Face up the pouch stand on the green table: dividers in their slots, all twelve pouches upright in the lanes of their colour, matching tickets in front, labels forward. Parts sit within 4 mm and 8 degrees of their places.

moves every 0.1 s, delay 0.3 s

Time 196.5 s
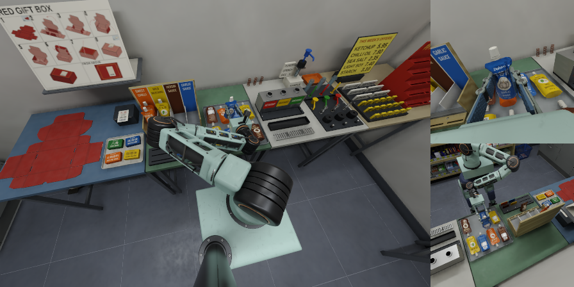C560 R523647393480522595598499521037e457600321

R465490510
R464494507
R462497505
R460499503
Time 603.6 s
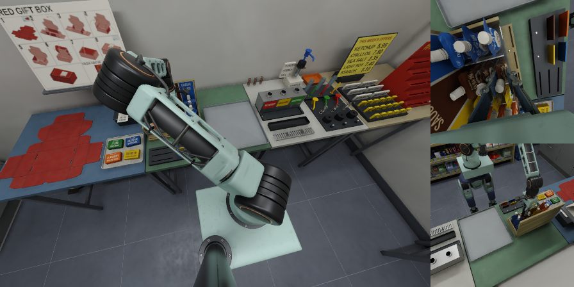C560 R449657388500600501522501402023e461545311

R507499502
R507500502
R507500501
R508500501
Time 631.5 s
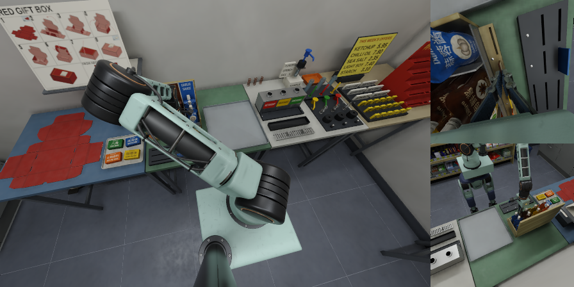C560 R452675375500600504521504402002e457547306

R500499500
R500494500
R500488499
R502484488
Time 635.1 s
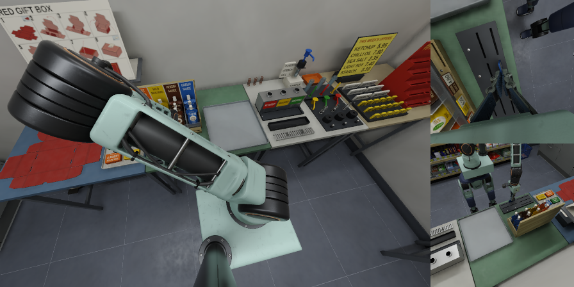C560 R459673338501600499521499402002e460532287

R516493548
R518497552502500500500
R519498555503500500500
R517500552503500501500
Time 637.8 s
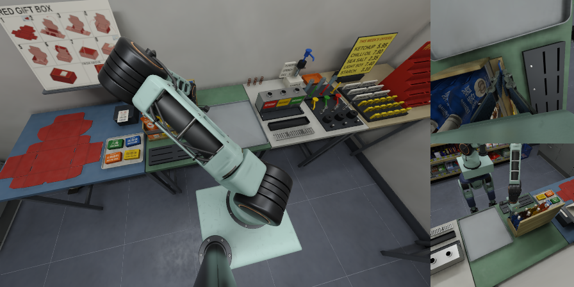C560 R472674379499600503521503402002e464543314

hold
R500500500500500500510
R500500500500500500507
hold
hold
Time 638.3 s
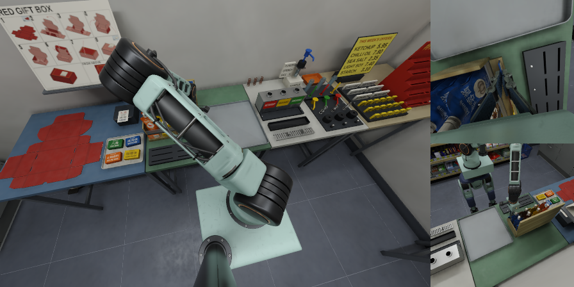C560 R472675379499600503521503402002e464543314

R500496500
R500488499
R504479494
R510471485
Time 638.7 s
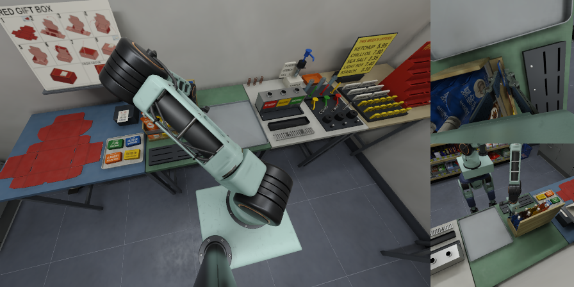C560 R472675379499600503521503402013e464543314

R517465477500500500508
R525465473
R532464475500500500526
R537463480
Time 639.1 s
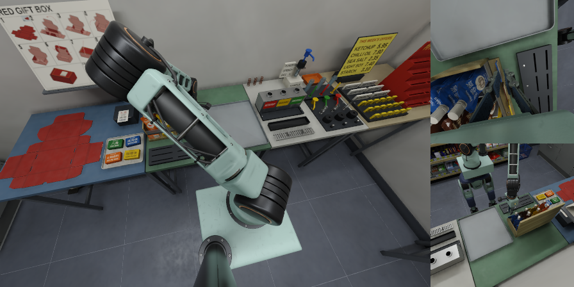C560 R475664375499600503521504402013e466536309

R541463485499500499535
R541464488
R535469490499500499518
R525478493
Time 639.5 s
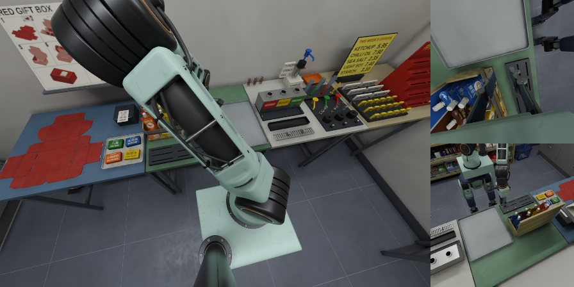C560 R489648365498600504521505402045e476520299

R515487496
R507494499
R503498499
R501499500
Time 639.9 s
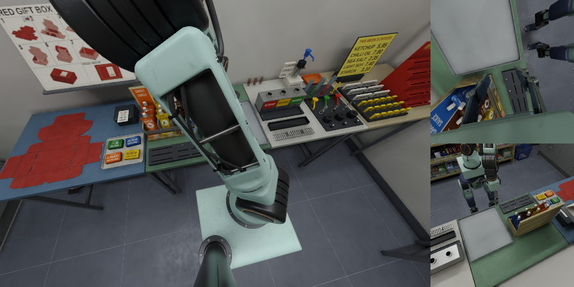C560 R502636361498600504521504402070e487510293

hold
hold
R509500505
R520499511
R534499518
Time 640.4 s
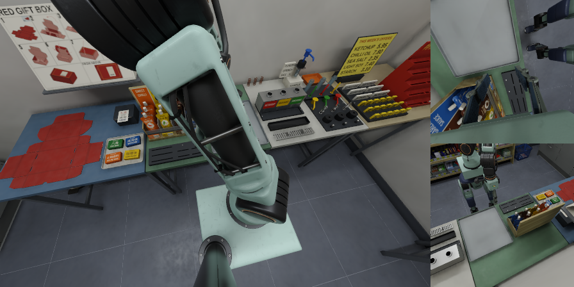C560 R504635360499600503521503402070e488509292

R545499524
R550499527
R552498528
R552498527e521509534
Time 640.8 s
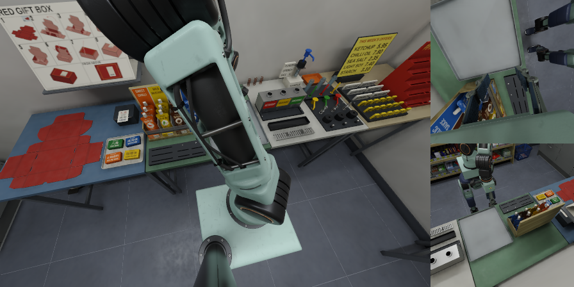C560 R512634365499600503521503402070e490510297

R547498524
R537498519
R522500512
R510500506
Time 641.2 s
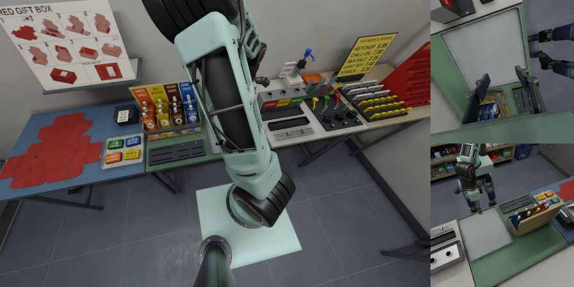C560 R534634376498600503521503402070e497514313

R505500503
R502500501
hold
hold
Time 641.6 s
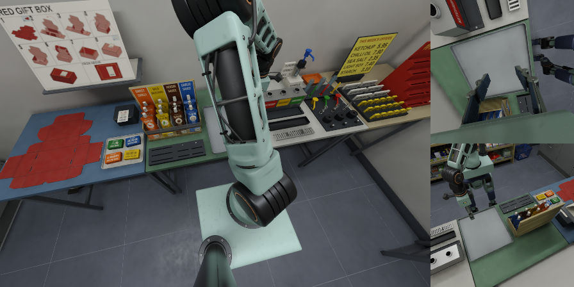C560 R545634383498600503521503402070e502517321

hold
hold
hold
hold
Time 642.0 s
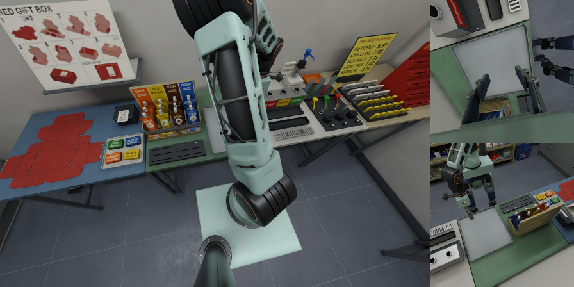C560 R546634383499600503521503402070e502517321

hold
hold
hold
hold
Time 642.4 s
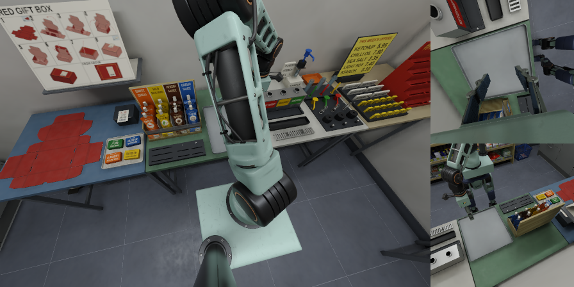C560 R546634383499600503521504402070e502517321

done
